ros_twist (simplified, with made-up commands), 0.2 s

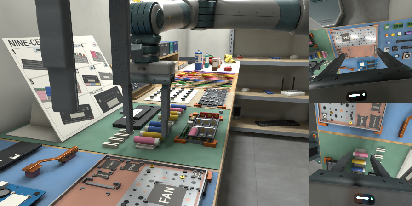R 569 194 46, 0 0 -100, 100 -4 0, 80. L 530 496 215, 0 0 -100, 0 100 0, 128. Base. Camera 376 781 277, 27 -93 -26, -96 -28 -1

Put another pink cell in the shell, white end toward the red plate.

right_twist: {linear: {x: -0.001, y: 0.004, z: -0.039}, angular: {x: 0.00, y: 0.00, z: 0.00}}
right_gripper: {position: 0.080}
left_twist: {linear: {x: 0.000, y: 0.000, z: 0.000}, angular: {x: 0.00, y: 0.00, z: 0.00}}
left_gripper: {position: 0.128}
cmd_vel: {linear: {x: 0.000, y: 0.000}, angular: {z: 0.00}}
